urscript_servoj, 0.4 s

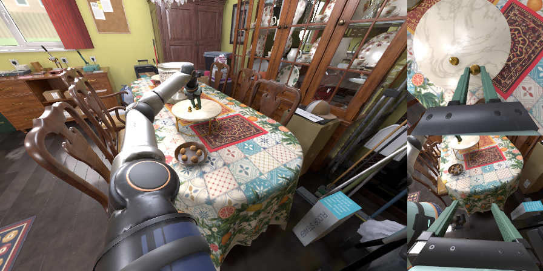R joints 82 36 -38 104 -71 88 3, 401 -49 348, 5 77 -64, 95 -24 -21, 80. L joints 69 88 -47 62 -110 82 15, 379 751 197, 33 34 -88, 70 -71 -2, 24. Torso joints 239. Camera 80 78 515, 37 73 -58, 89 -45 0
servoj([1.4231, 0.6255, -0.6672, 1.8159, -1.2328, 1.5423, 0.0538]) # right
rq_move(0) # right
servoj([1.2000, 1.5442, -0.8240, 1.0838, -1.9123, 1.4250, 0.2659]) # left
rq_move(178) # left
set_torso([0.239])

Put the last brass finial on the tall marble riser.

servoj([1.4230, 0.6255, -0.6669, 1.8158, -1.2319, 1.5426, 0.0535]) # right
servoj([1.4252, 1.2330, -0.7802, 0.6288, -2.2711, 1.3867, 0.2485]) # left
rq_move(184) # left
